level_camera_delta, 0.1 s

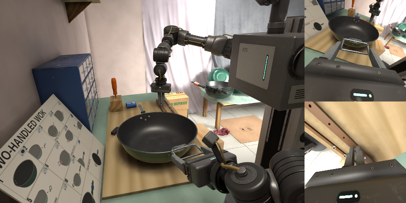R 36 428 1061, 0 100 0, -94 0 34, 7. L 92 338 438, -34 29 89, 93 0 36, 85. Base. Camera 475, -2 36 93, 100 5 0

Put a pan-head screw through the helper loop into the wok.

R500486498499500500493 L500500500500500500490 B500500500
